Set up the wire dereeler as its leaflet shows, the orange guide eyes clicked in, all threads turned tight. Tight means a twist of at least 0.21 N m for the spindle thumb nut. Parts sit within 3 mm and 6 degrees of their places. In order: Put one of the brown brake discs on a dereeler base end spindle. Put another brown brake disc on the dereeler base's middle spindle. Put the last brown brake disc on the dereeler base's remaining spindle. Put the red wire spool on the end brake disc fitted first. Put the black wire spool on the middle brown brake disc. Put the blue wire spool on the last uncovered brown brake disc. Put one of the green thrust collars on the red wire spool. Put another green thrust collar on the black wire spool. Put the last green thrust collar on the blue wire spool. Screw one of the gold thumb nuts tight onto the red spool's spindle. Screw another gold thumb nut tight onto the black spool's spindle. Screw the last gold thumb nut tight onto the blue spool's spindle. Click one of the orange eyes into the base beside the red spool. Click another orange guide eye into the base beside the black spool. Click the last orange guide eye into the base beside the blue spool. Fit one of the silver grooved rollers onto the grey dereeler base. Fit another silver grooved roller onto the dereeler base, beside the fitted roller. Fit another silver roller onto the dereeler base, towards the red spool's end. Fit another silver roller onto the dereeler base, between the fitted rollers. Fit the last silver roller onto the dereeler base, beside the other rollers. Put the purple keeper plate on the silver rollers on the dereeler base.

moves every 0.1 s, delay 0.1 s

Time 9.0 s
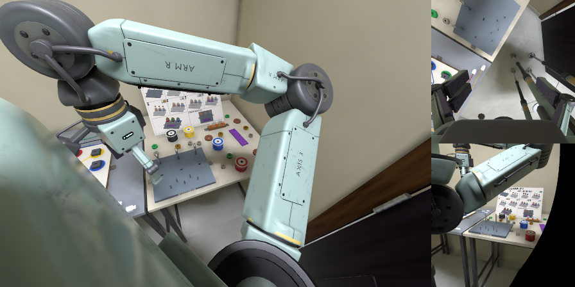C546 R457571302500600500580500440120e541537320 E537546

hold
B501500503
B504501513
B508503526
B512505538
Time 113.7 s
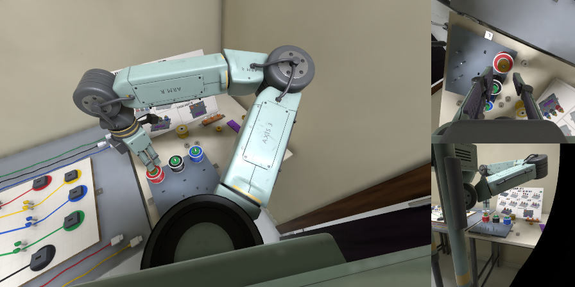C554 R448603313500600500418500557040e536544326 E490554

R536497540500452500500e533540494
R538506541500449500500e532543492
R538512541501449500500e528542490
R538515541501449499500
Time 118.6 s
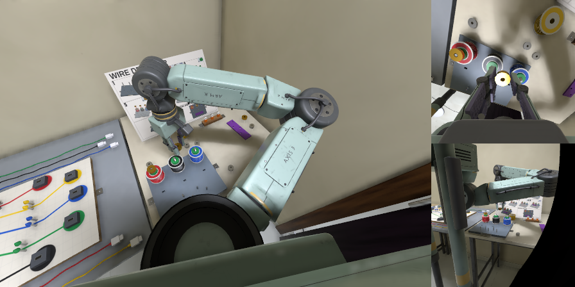C554 R467606325500600500552500586027e555563320 E490554

R495513494500493501500
R499507498
R500502500
hold
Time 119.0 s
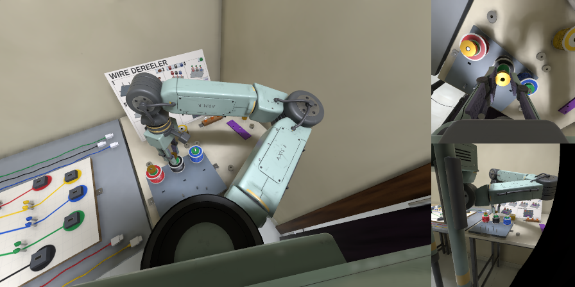C554 R463611321499600500536500593027e552567323 E490554

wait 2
R500500501
R500502501
R500503501
R500504501
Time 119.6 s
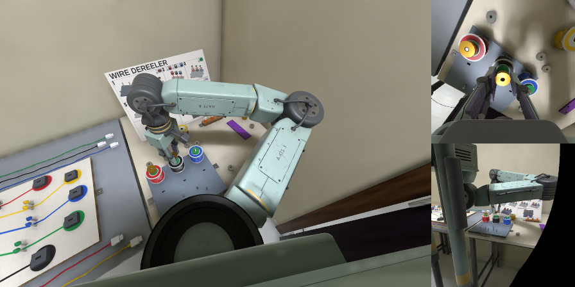C554 R463612321499600500536500593027e552567323 E490554

R500505500
R500505500
R500505500
R500505500
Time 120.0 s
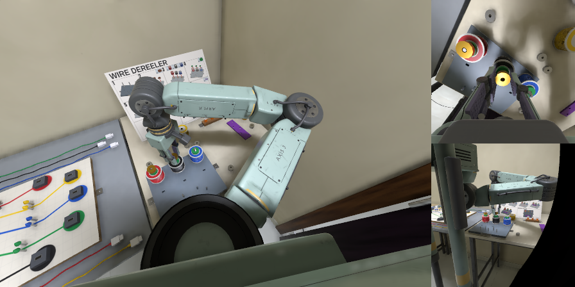C554 R463614321499600500536500593027e553568323 E490554

R500504500
R500502500500500499500
hold
hold
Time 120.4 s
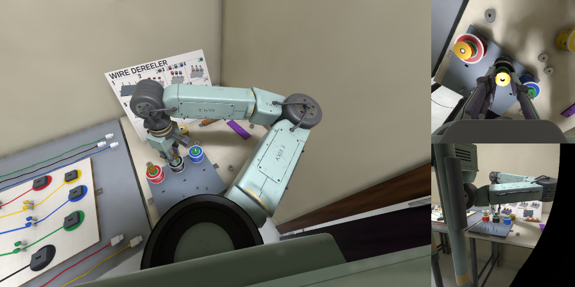C554 R463615321500600500536500593027e553569323 E490554

R500500500500515500500
R500500500500532500500
R500500500500545499500
R500500499500553499500e502477495
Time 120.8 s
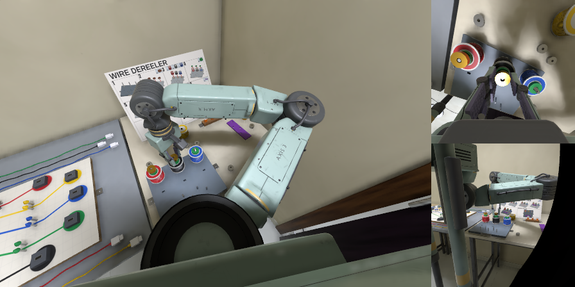C554 R463615321500600500563500577027e553567323 E490554

R500500499500557500500
R500500499501558500500
R500500499500558499500
R500500499500558499500
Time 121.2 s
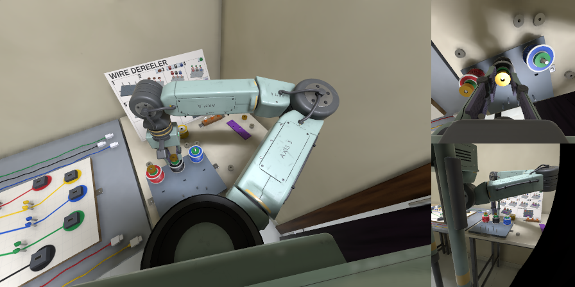C554 R463615321500600500600500504027e554558320 E490554

R500500499500558500500
R500500499500557500500
R499500499500559499500e498489498
R499500500500558499500e499495500
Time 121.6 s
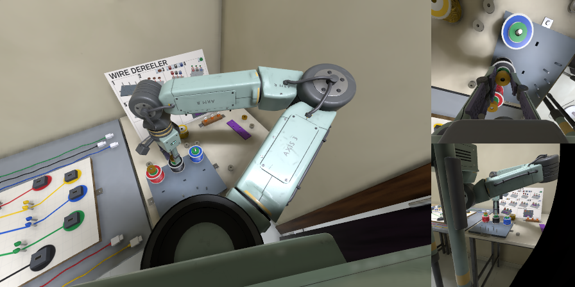C554 R463615321500600500568500427027e553548317 E490554

R499500500500557500500e500496499
R499500500500557500500e500499500
R499500500500558500500e500502501
R499500500500559500500e500502501
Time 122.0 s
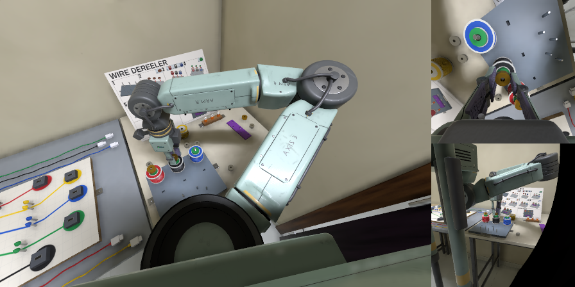C554 R463615321500600500490500401027e553547317 E490554

R499500500500559500500e500502501
R499500500500557500500e500502501
R500500501500558500500e500496498
R500500501500558500500e500500500
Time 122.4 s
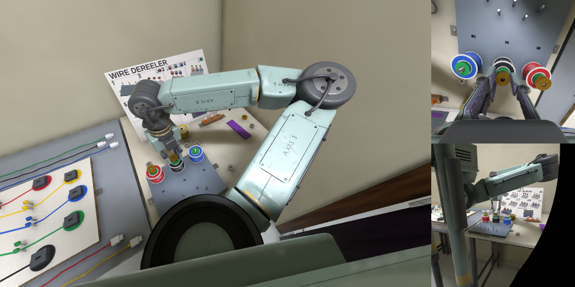C554 R463615321500600500418500443027e553547317 E490554

R500500501500559499500e500498500
R500500501500559500500e500503501
R500500501501558500500e500498499
R500500501500558499500e500503502
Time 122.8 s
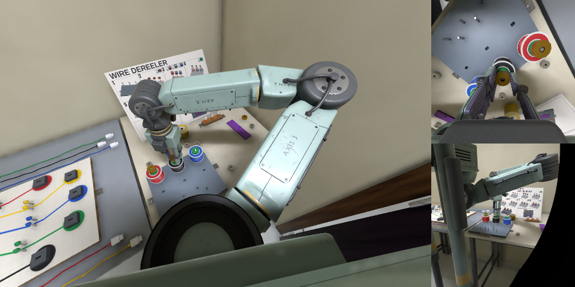C554 R463615321500600500403500526027e553547317 E490554

R500500501500558499500
R501500500500554500500e498486494
R501500500500534500500
hold
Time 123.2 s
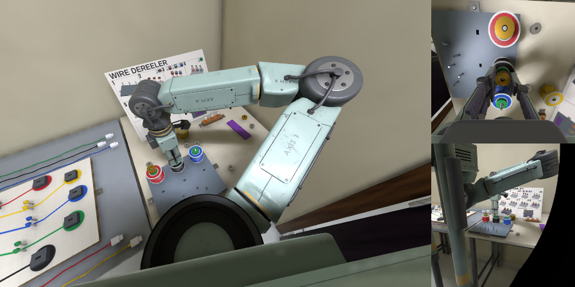C554 R463615321500600500451500587027e553544316 E490554

R500500500500502499500
hold
hold
R500500500500485500511
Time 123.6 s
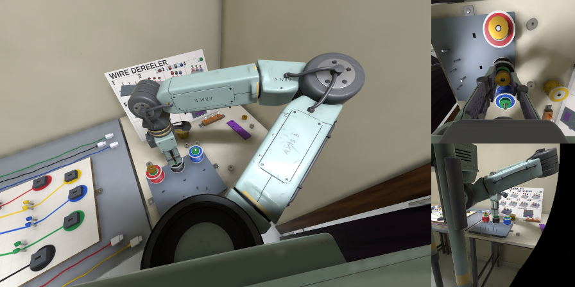C554 R463615321500600500455500589027e552543315 E490554

R500500500500468501500
R500499500500454501500e503522507
R500500500500446500500
R500501499500443500500
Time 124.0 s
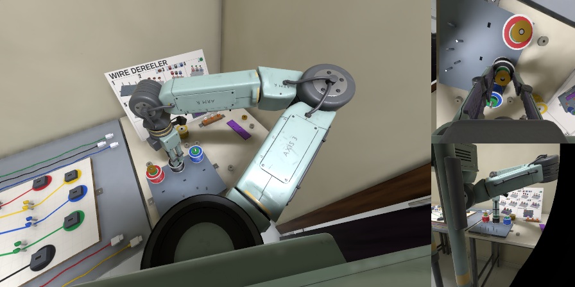C554 R463615321500600500417500556038e553548317 E490554

R500500499500441500500
R500500500500441500500e500522507
R500500500500443500500
R500500500500443500500
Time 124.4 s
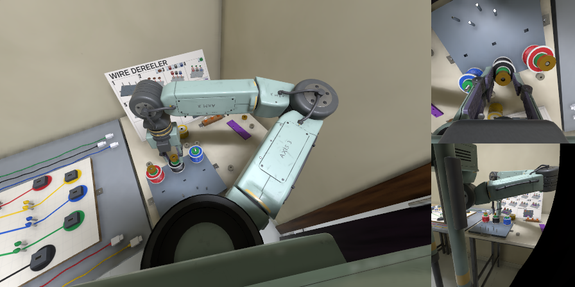C554 R463615321500600500404500473038e553558320 E490554

R500500500500441500500e498521506
R500500500500441500500
R500500500500441500500e498515504
R500500500500441500500e500499500
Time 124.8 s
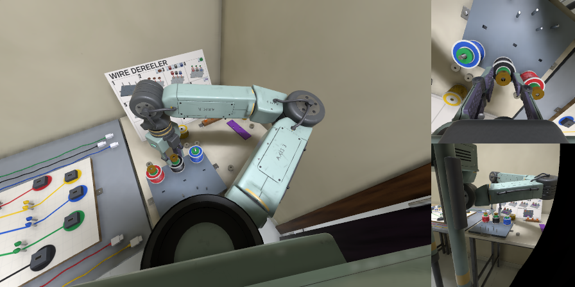C554 R463615321500600500459500409038e553567323 E490554

R500500500500441500500
R500500500500442500500e501495499
R500500500500441500500e502496499
R500500500500442500500
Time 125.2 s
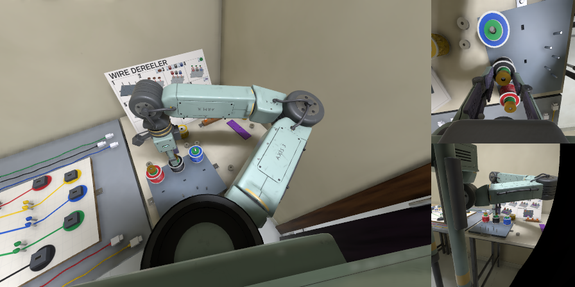C554 R463615321500600500543500409038e552567323 E490554

R500500500500441501500e501501499
R500500500500441500500e502497499
R501500499500441500500
R499500500500441500500e500498500
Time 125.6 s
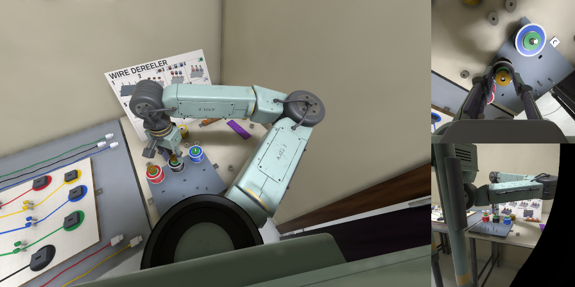C554 R463615321500600500597500475038e553566323 E490554

R500500501500442500500
R500500500500442500500e500499500
R500500500500441500500e500495499
R500500500500442500500
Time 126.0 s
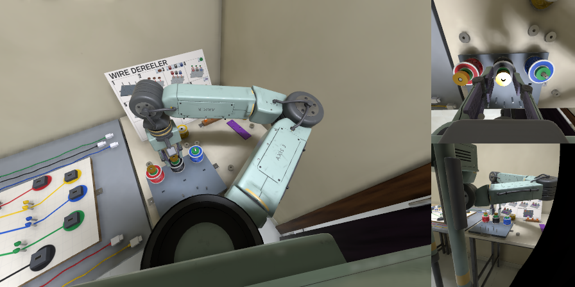C554 R463615321500600500581500558038e552567323 E490554

R500500500500449500487
R500501500500482500500
R500501500500519500500
R500500500500544500500
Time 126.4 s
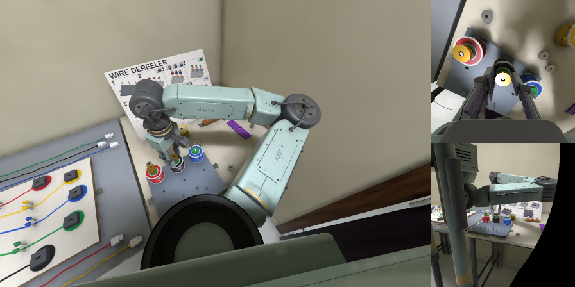C554 R463615321500600500547500588031e552569323 E490554

R500500499500555500500
R500500499500559500500
R500500499500559500497
R499500500500560500500
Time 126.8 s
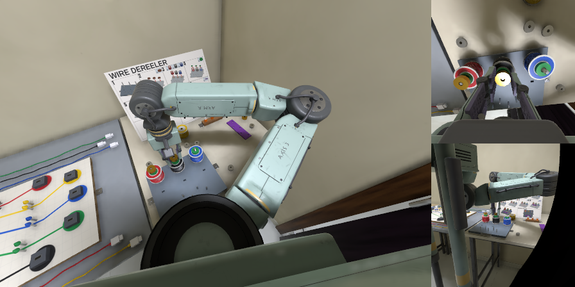C554 R463615321500600500596500529028e553562321 E490554

R499500500500560500500
R500500500500559500500
R500500500500560500500e500473491
R500500501500560500500
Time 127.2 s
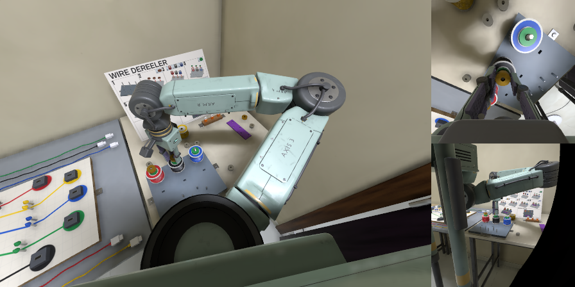C554 R463615321500600500582500443028e553553319 E490554

R500500501500559500500e499491497
R500500501500560500500e499497499
R500500500500560500500e499500500
R500500500500558499500e499498500
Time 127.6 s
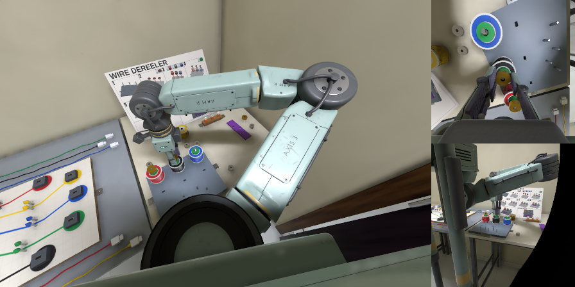C554 R463616321499600500508500400027e553547317 E490554

R500500500500559499500e500500501
R501500500500560500500e500499499
R501500500500559500500e501502500
R501500500500559499500e501499500
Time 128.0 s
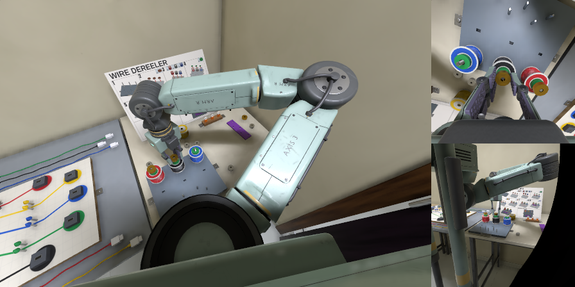C554 R463616321499600500428500431027e553547317 E490554

R501500500500559499500e500502501
R500500499500559500500e500500500
R500500499500559500500e500501501
R500500499500559500500e500499500
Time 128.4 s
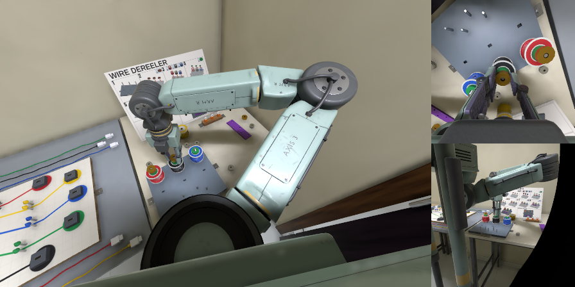C554 R463616321500600500401500511027e553547317 E490554

R500500499499559500500e500496498
R500500499499560500500e499500500
R500500499500555500500
R500500499500535500500e498493498
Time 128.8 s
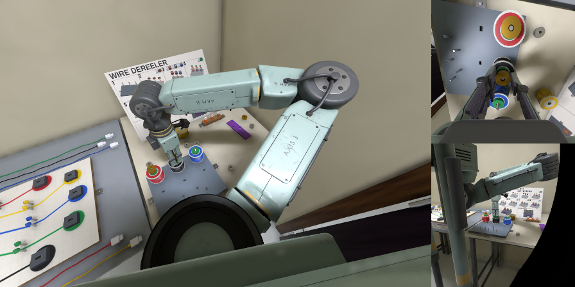C554 R463616321500600500445500584027e553547316 E490554

hold
R499500499499502500500
hold
hold
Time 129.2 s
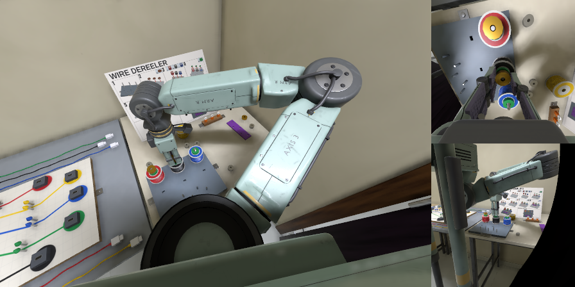C554 R463616321500600500464500593027e553545316 E490554

R500500500500500500500
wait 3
R500499500500484500511
R500499500500466500500
R500499499500453500500
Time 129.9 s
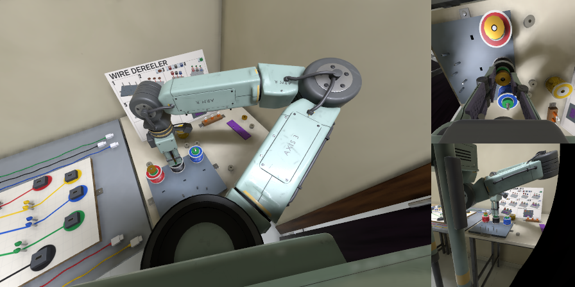C554 R463616321500600500456500590028e553546316 E490554

R499500500500445500500e501524509
R500500500500442500500
R500500500500441500500
R500500500500441500500
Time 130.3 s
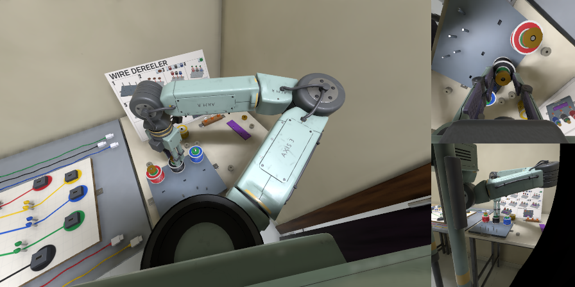C554 R463616321500600500406500534039e554555319 E490554

R500501500500440500500e497523507
R500501500500440500500
R500500500500439500500
R500500500500440500500
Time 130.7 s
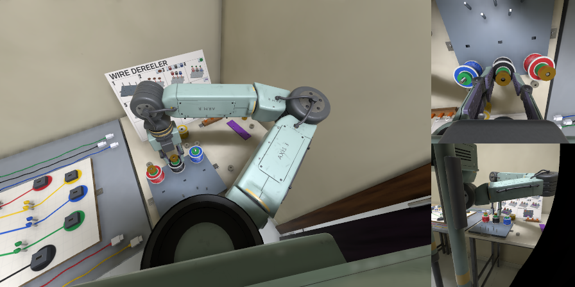C554 R463616321500600500414500448039e553564322 E490554

R500500500500441500500e499503501
R500500500500441500500e500499500
R500500500500440500500
R500500500500440500500e499498500
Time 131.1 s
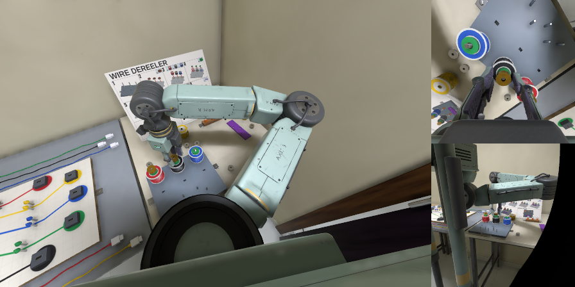C554 R463616321500600500486500401039e553567323 E490554

R500500500500441500500
R500500500500441500500e501499500
R500500500500441501500e501496498
R500500500500441500500
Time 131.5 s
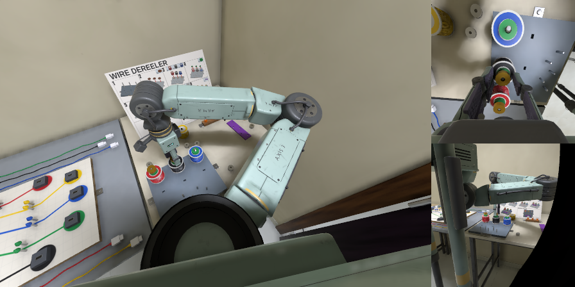C554 R463616321500600500568500427039e552568323 E490554

R500500500500441500500e500500500
R500500500500441500500e501496499
R501500500500442500500
R500500500500441500500e500500500
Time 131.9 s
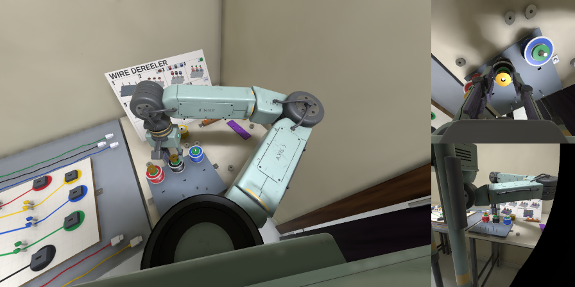C554 R463616321500600500600500507039e553567323 E490554

R499500500500441500500e500497500
R500499500500440500500
R500500500500448500486
R500501501500480500500
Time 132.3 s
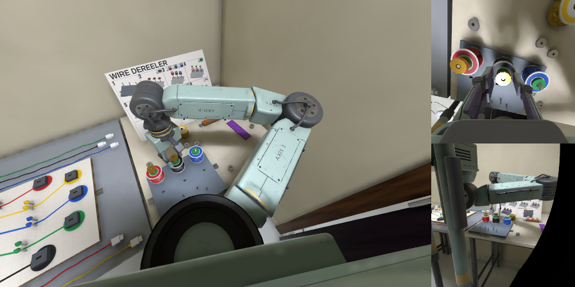C554 R463616321500600500559500581039e552569323 E490554

R500500500500518500500
R500500499500543500500
R500500500500555500500
R500500500500560500500
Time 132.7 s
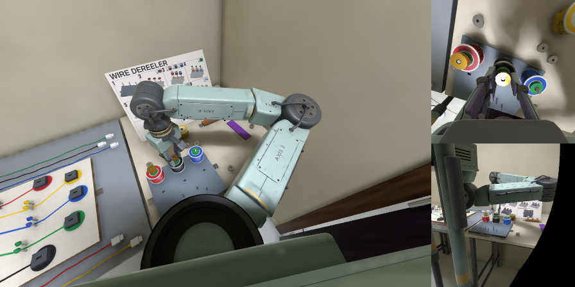C554 R463616321500600500566500575028e553568323 E490554

R500500500500559500500
R500500500500559500500
R500500500500560500500e501476493
R500500500500559500500
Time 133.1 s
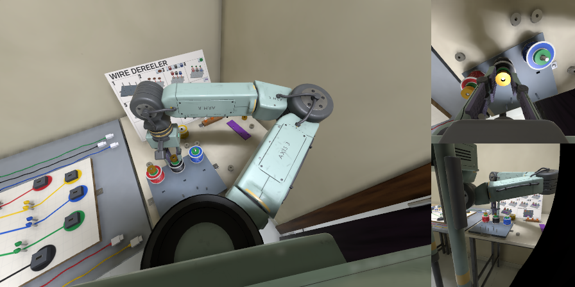C554 R463616321500600500600500496027e553560321 E490554

R500500500500559500500
R500500500500559500500
R500500500500558500500
R500500500500560500500e498493498
